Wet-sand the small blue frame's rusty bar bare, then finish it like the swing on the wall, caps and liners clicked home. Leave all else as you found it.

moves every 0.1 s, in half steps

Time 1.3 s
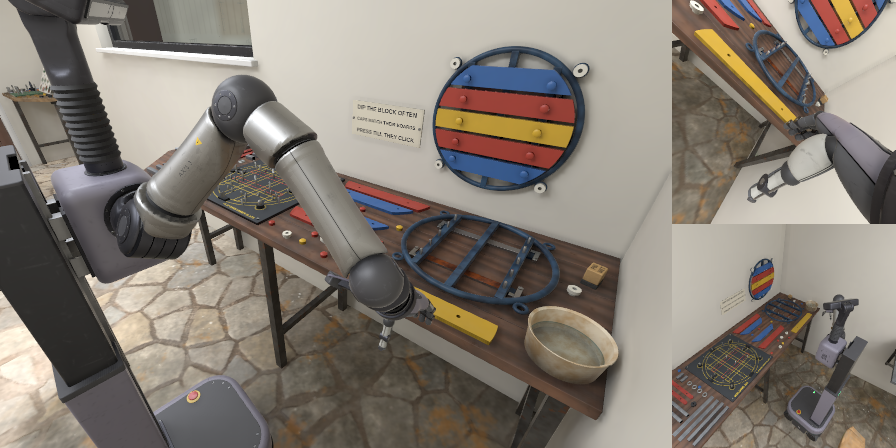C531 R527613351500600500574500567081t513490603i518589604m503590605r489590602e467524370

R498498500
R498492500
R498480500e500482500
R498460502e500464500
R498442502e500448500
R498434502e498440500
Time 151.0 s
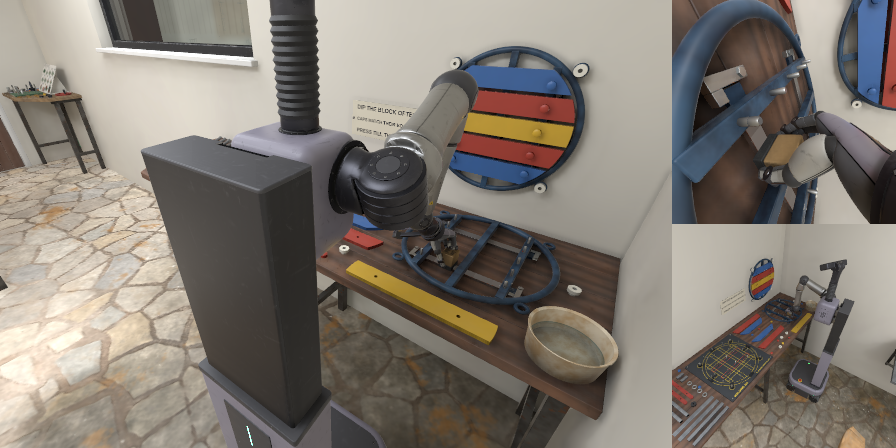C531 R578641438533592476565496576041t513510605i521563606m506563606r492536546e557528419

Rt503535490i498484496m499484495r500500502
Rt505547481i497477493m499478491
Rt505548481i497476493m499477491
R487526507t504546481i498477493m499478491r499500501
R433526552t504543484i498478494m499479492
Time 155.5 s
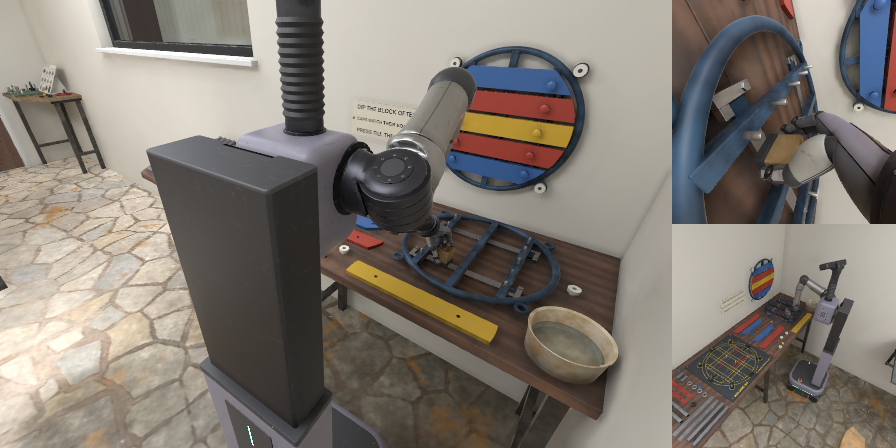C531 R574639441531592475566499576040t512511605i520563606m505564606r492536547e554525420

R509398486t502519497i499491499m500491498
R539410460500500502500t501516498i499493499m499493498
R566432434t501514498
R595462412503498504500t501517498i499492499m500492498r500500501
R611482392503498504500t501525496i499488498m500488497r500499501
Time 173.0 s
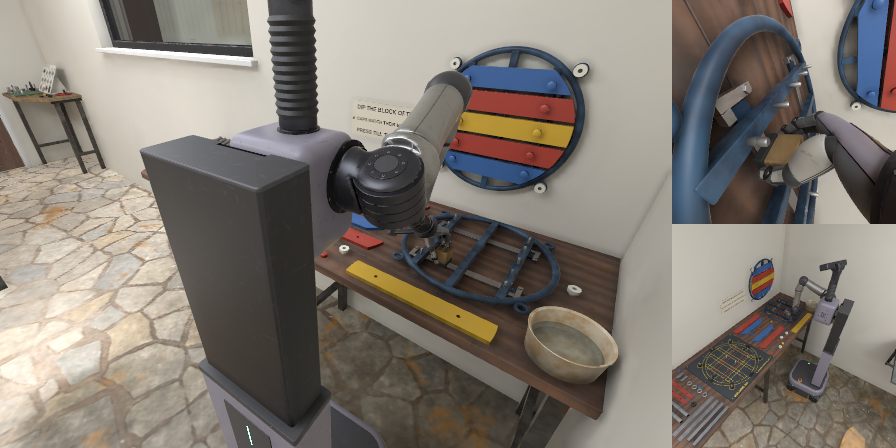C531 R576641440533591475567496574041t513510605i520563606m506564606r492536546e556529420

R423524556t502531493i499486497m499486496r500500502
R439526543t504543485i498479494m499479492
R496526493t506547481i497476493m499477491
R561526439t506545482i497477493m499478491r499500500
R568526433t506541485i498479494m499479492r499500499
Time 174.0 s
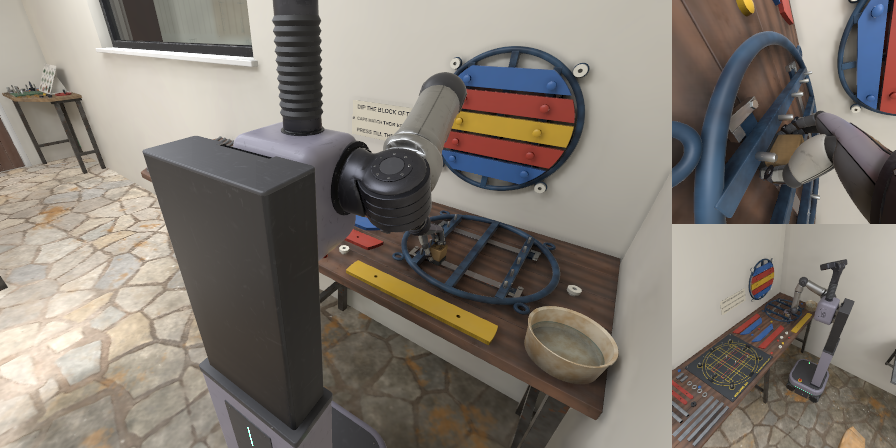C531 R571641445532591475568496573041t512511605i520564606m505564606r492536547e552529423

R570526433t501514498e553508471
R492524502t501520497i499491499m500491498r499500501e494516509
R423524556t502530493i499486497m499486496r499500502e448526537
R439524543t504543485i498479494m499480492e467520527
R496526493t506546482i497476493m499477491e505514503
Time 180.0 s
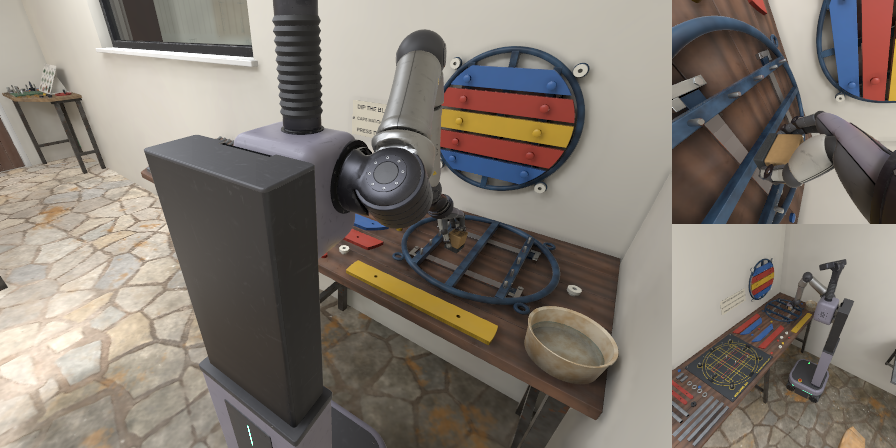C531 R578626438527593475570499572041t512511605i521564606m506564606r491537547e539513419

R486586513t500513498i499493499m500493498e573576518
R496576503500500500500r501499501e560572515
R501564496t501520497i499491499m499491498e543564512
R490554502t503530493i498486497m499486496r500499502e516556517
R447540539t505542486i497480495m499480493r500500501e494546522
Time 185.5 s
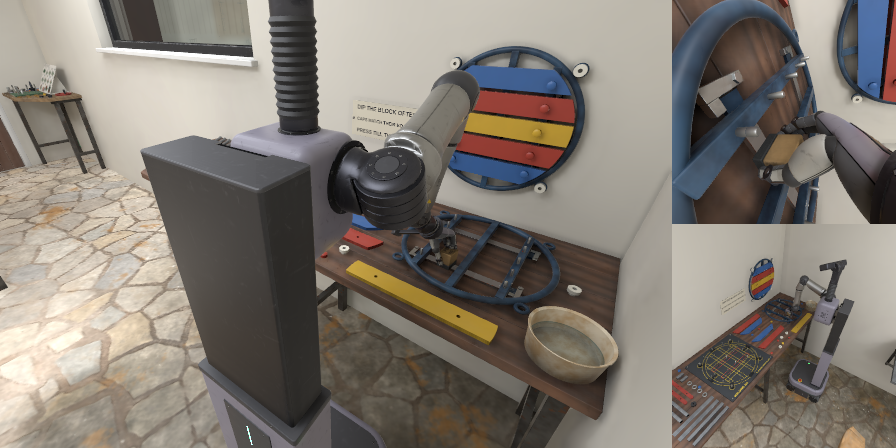C531 R578641439530592475570497572040t513510605i520563605m506563605r492536546e557528419

R439526543t503537489i498483496m499484495
R496526493t503531492i499486497m499487496
R561526439t502524495i499489498m499489497e562510465
R569526435t502520497i499491499m500491498e560510466
R492526502t501517498i499493499m500493498e503518505
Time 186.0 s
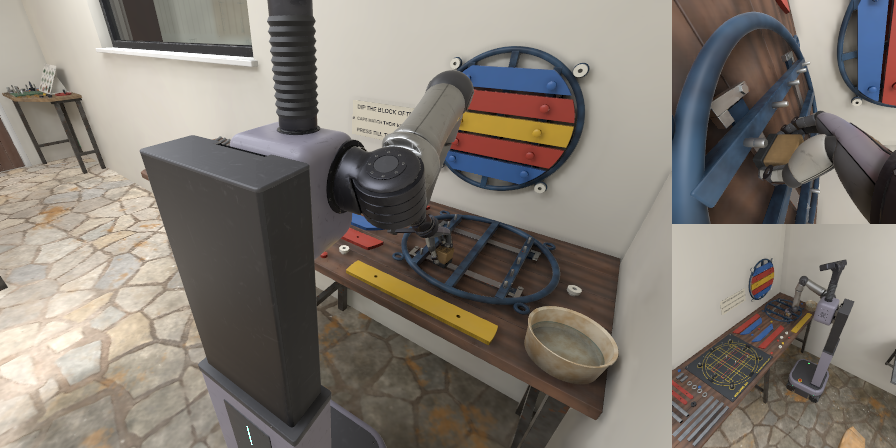C531 R576641440530592475569496572041t513510605i520563606m505563606r492536546e557528419

R423526556t500516498
R439526543t501519498i499492499m500492498
R496526493t502526495i499488498m499488497r499500501
R561526439t504536489i499482495m499483494
R570526433t504540487i498480495m499481493
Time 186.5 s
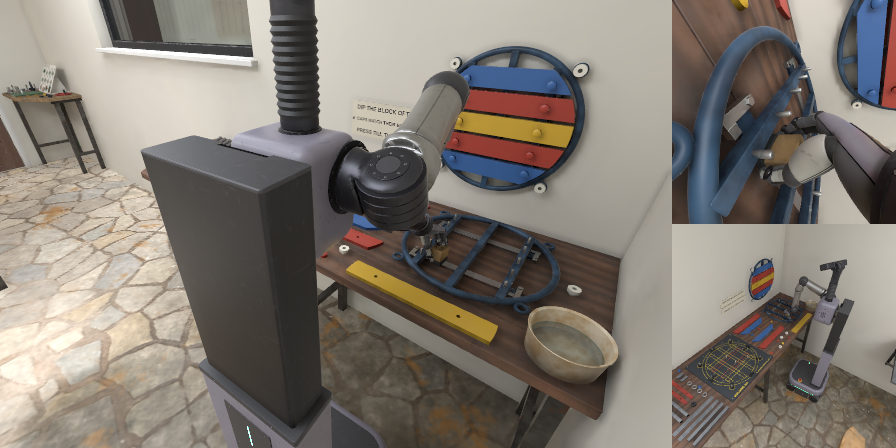C531 R573641443530592475570496572040t512511605i520563606m505563606r492536547e554529421

R492526502t503539488i498481495
R423526556t503537488i498482495m500483494r500501500
R439526543t503534490i499484496m500484495
R496526493t503528494i499487497m500487496e514516497
R562526441t502522496i499490498m500490497r499500500e559510468
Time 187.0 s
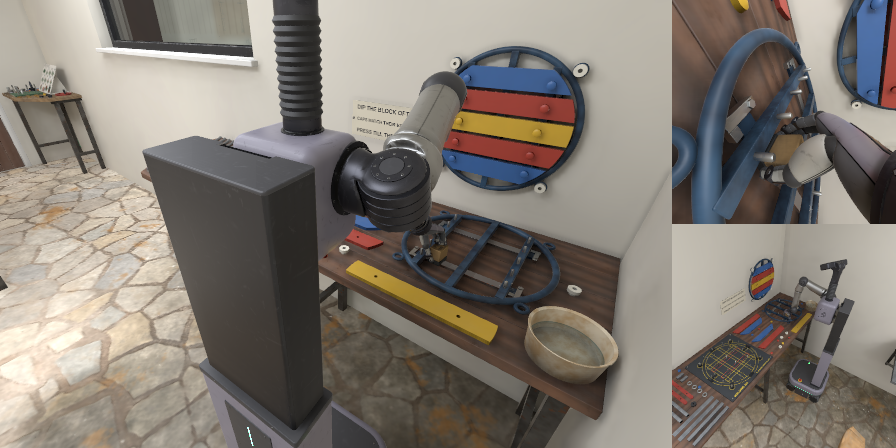C531 R571641444530592475570496571040t512511605i520563606m505563606r492536546e552529422

R569526435t502518498i499492499m500492498e559512468
R492526502t501515498i499493499m500494498e498520509
R423526554t500517498m499493499e452526536
R439526543t501524496i499489498m499490497
R496526493t503535491i499483496m499484495r499499501
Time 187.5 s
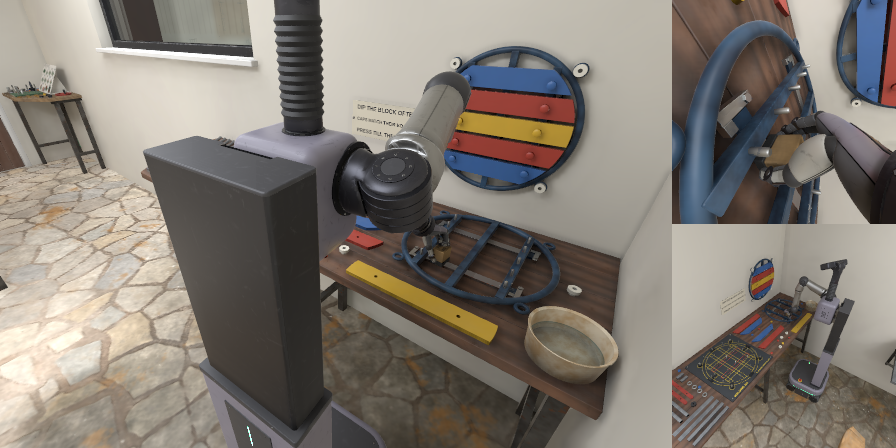C531 R572641444530592476570496571041t511510605i520564606m505564606r492537547e552529423

R562526441t505544484i498478494m500479492
R571526435t505542485i498479494
R492526502t504540486i498481494m499481493r500501501
R423528554t503537488i498483495m499483494r500501500e452526536
R439526543t503531492i498486497m499486496
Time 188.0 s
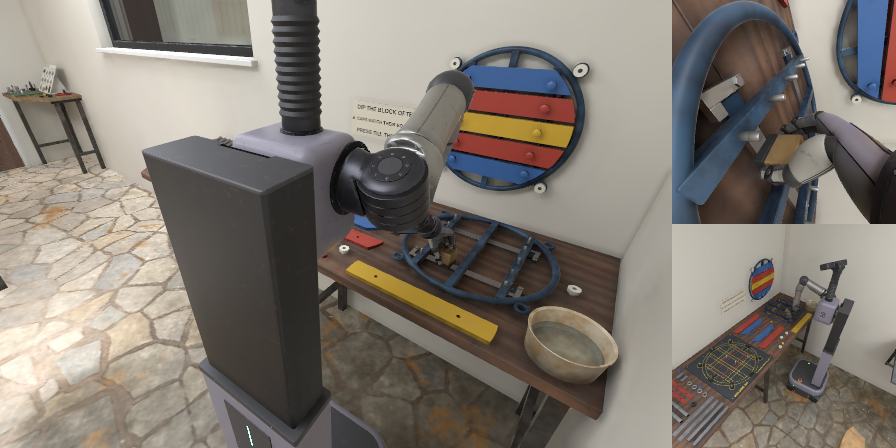C531 R575641442530592475570496571040t511511605i520563605m505563606r492536547e553529422

R496526493t503525495i499489498m500489497
R562526441t502520497i499491499m499491498
R569526435t501517498i499493499m500493498
R492526502t501515498i499494499m500494498
R423526554t500517498i499493499m500493498r500500501e452524536
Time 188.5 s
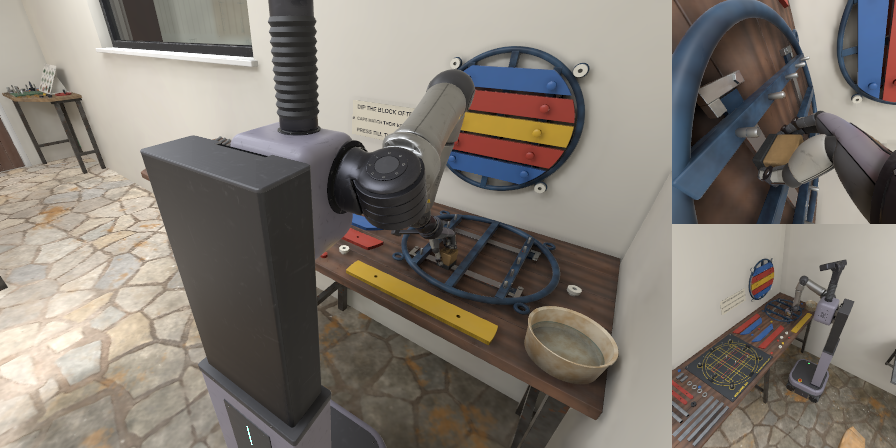C531 R578641439530592475570497572041t513509605i520563606m506563606r492536546e555528420

R439526543t501525496i499489498m499490497r500500502
R496526493t503537490i499483496m499483495
R562526441t506546482i498477493m499478491r499500501
R570526433t505545483i498478493m499479492
R492526502t504542485i497480494m499480493r499501501
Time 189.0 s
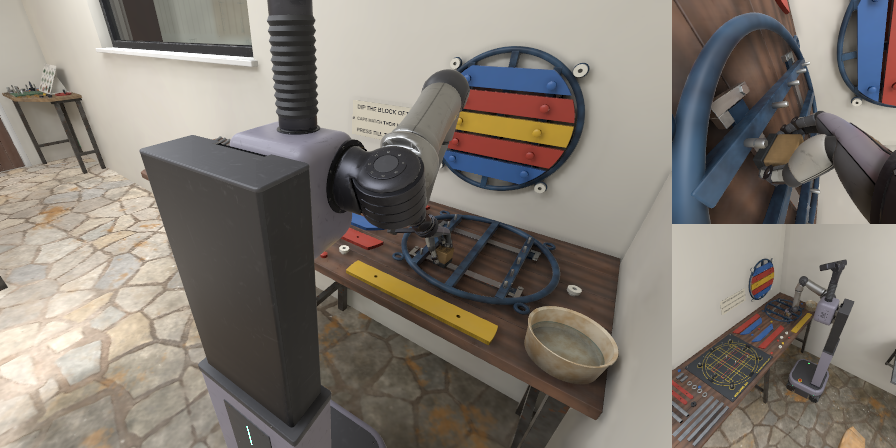C531 R576641440530592475569496572040t512511605i521563606m505563606r492535547e555528421

R423526554t504539487i498481495m500482494r499501500e448526537
R439526543t503532491i498485496m500485495e467522527
R496526493t503525495i499488498m500488497e516516497
R562526441t502520496i499490498m500490497
R571526435t501517498i499492499m500492498
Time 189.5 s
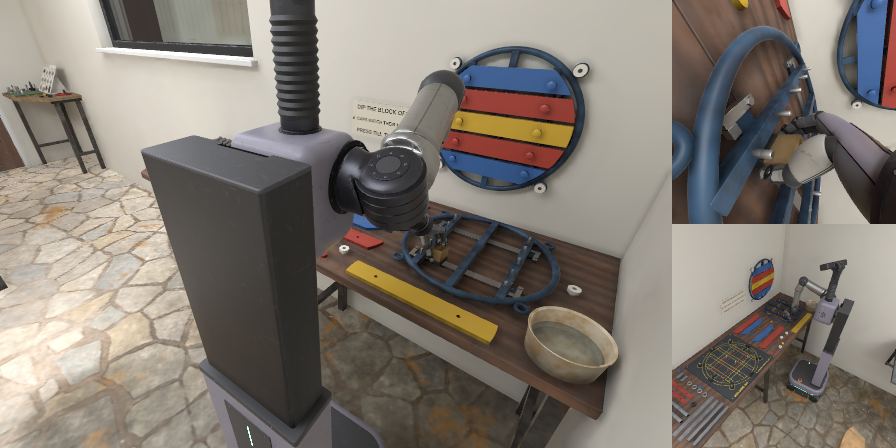C531 R573641443530592475570496572041t513510605i520563606m506563606r491536546e553528422

R492526502t500515498i499494499m500494498
R423526554t500518498i499493499m499493498r500500502
R439526543t502527495i499489498m499489497
R491526496t504539488i498482495m499482494
R544526455t506545483i498477494m499478492
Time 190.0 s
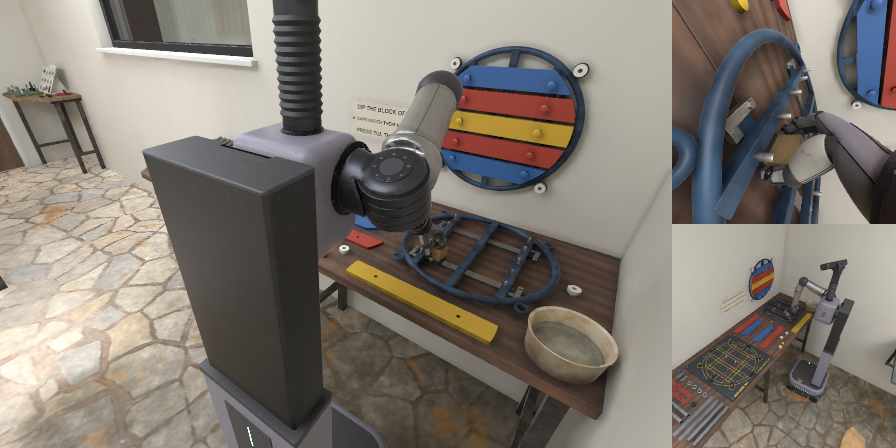C531 R571641445530592476570496571040t511511605i520563606m505564606r492536547e550529423

R563528439t505543484i498478494m499479492
R555528448t504541485i498480494r500501500
Rt504537488i498482495m500483494
R518526478t503530493i498486497m500486496
Rt502524495i498489498m500490497
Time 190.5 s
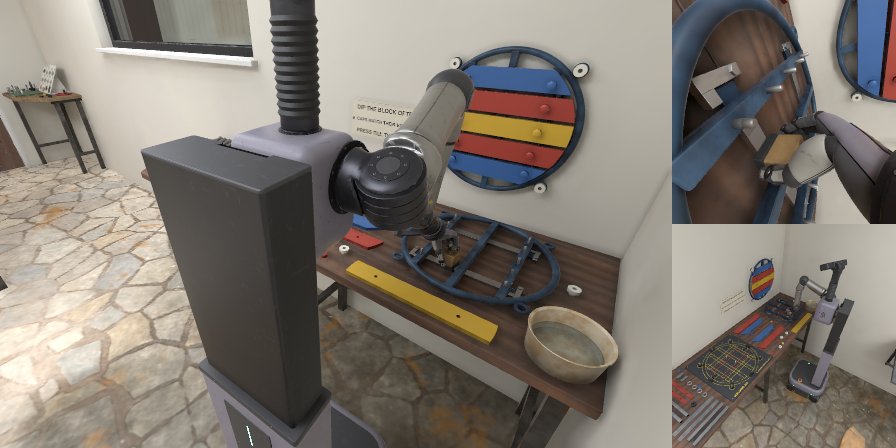C531 R579641438530592475569496572040t512510605i521563606m505563606r492536546e555528420

Rt501520497i499492499m500492498
Rt501516498i499493499m500493498
R485526507t501514499i499494499m500494499r499500501e503518505
R433526552t501519497i499492498m500492498e463524530
R399526577t502528494i499488497m499488496r499500502e439528543
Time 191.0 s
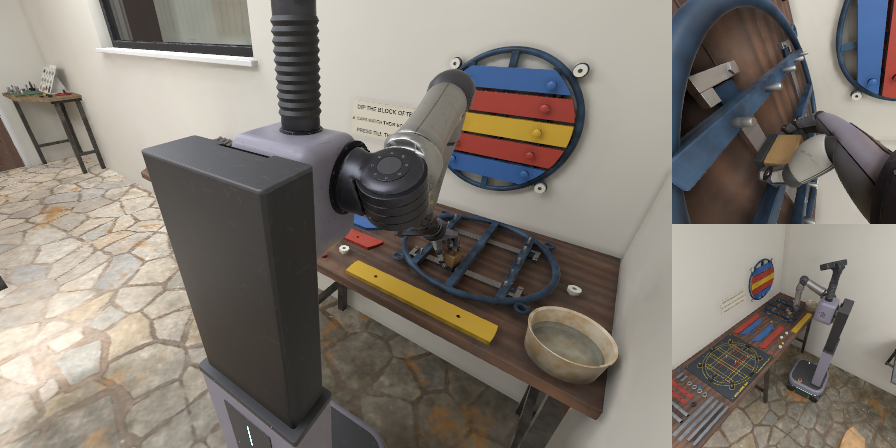C531 R578641439530592475570496571041t512510605i520563606m506564606r492536546e554528421

R436526545t504540487i498481495m499482493e465524527
R504526489495498507500t506547481i498476493m499477491e518516496
R569526435t506546482i498477493r499500500
R574528432t506544483i498478494m499478492
R494526499t504540487i497481495m499481493
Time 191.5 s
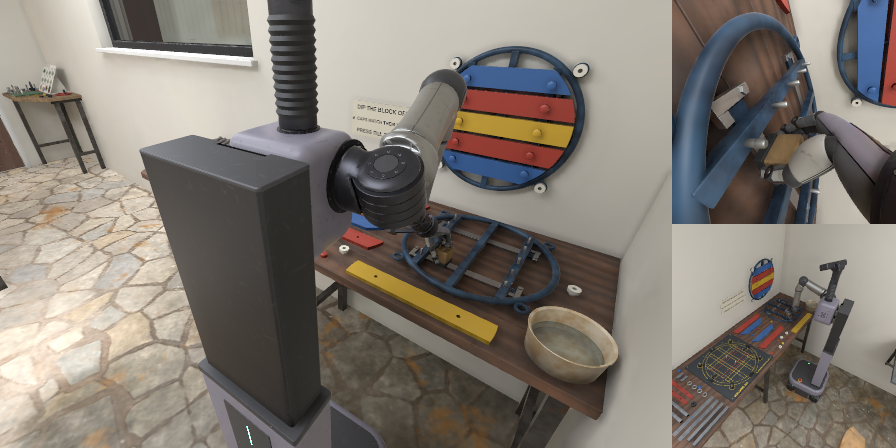C531 R576641441531592475569496572040t512511605i521563605m505563606r492536547e554528421

R423528554t503532491i498485496m500485495r500501500e469528527
R439528541t502525495i498488498m500488497e493528514
R496526493t503520497i499491499m500491498e534520487
R564526440t502516498i499492499m500492498e568512462
R571526435t501514498i500493499m500493498
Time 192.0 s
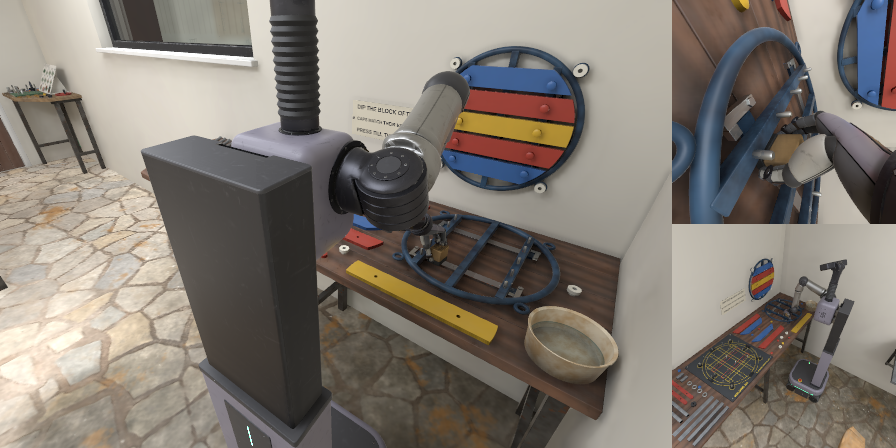C531 R572641444530592475570496572041t512510605i520564606m505564606r492536546e555529421

R494526499t501517498i499492499m500493498
R423526554t501525495i499489498m499489497r500500502
R439528541t503537490i498483496m499483495
R496526493t506547481i498476493m499477491
R562526441t506546482i498477493
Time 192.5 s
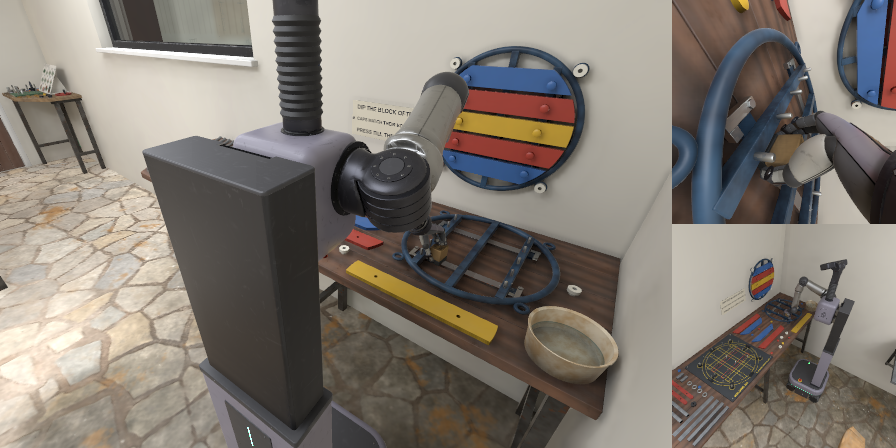C531 R571641444530592475570496571040t511511605i520563606m505564606r492536547e552529422

R579524427t505543484i497478494m499478492r499500500
R532518467t504539487i497481495m499481493
R478504513t503532491i498485496m500485495
R461480528t502525495i499488498m500488497r499501500
R466450523t502520496i499490498m500490497
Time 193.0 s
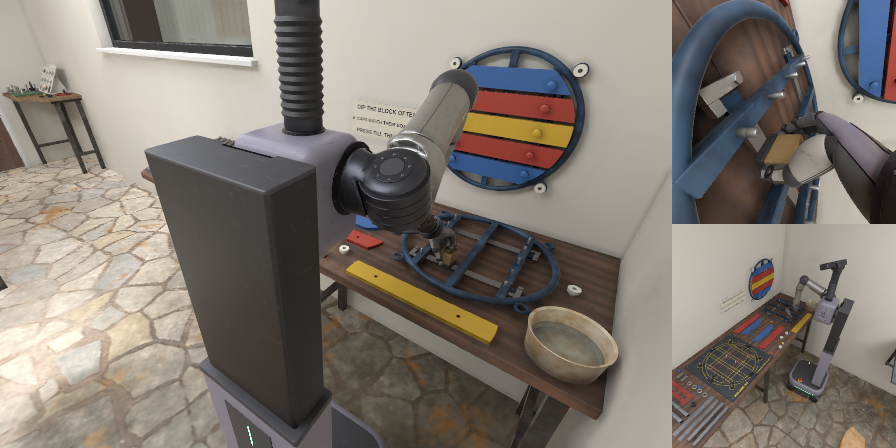C531 R576641440528592474570498571040t512511605i520564606m506564606r492536547e554527420

R489414508t502516498i499492499m499492498
R510398488t501514498i499493499m499493498
R537408460500498502500t501517498i499492499m500492498r500499500
R566434434t502524496i499489498m500489497r500499501
R594462410503496504500t503535490i498483496m499484494
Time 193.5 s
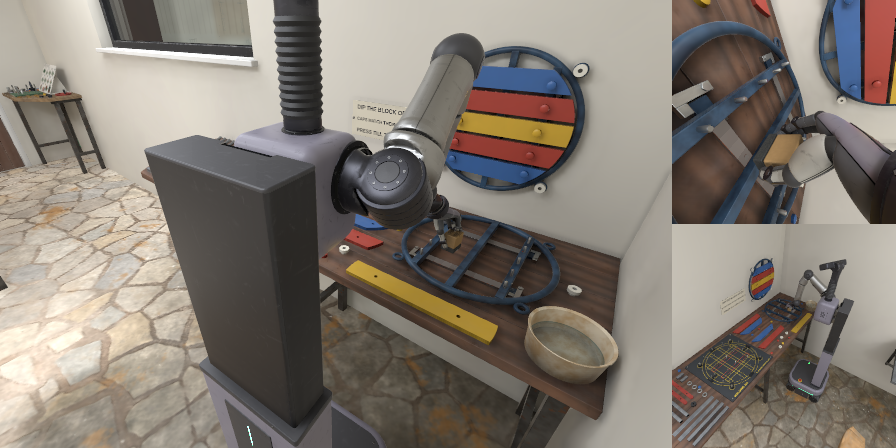C531 R579624437528593474569499572041t512510605i521564606m506564606r491536547e553512411

R611482390503496504500t504542485i497479494m499480492
R614494373503496504500t504541486m499480493
R607498361503496504500t503539487i498480495r500500499e593496361
R595498351500496502500t503537489i499481496m500482494e581500345
R579498342500494502500t502531491i499484496m500485495e563500333
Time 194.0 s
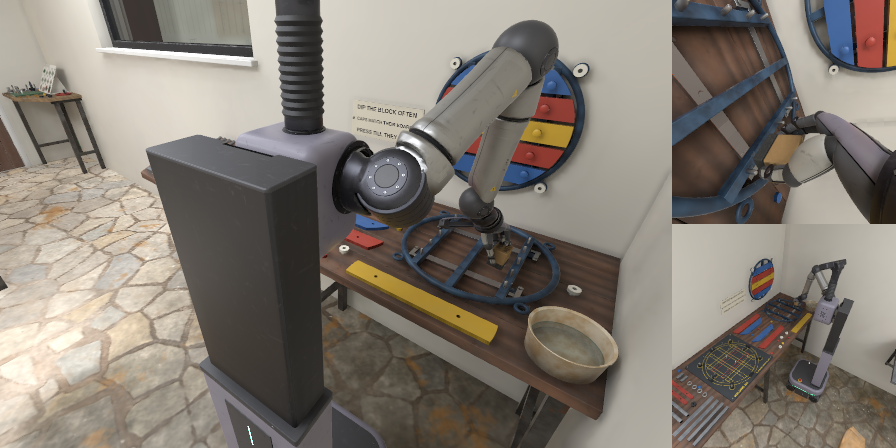C531 R601622413526594477567500574040t512511605i520564606m505564606r491536547e571508387

R559498335501494504500t501525495i499488498m500488497e539500327
R542498331503494504500t501520496i498490498m499490497r500501500e517500329
R529498329503494504500t501516498i499492499m499492498e499498351
R521500337t501514498i499494499m499493498e488496388
R515500360500496502500t502517498i499492499m500492498r500499501e486496429
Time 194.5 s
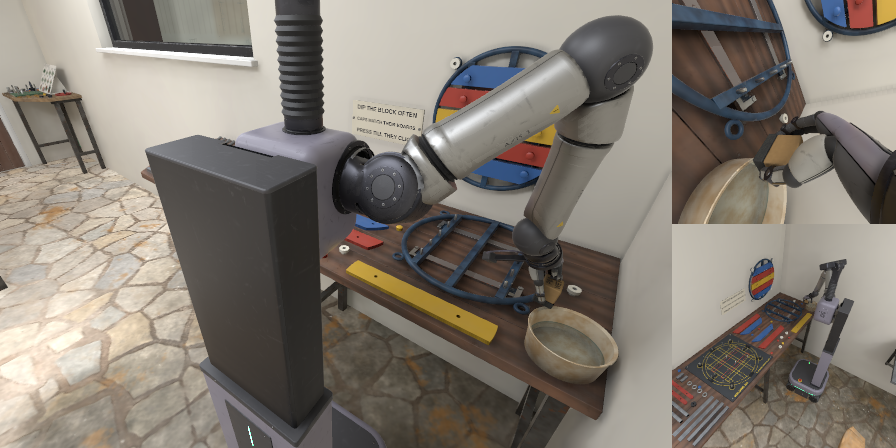C531 R611622381525595480564499577041t511510605i521564606m505564606r491537547e575508355

R512500394t502525496i499489498m500489497e488496462
R506500436498498502500t504535490i498483496m500483494e493498483
Rt505542485i498479494m499479492e497498495
R500498490t504541486m499480493
Rt504539487i497480495
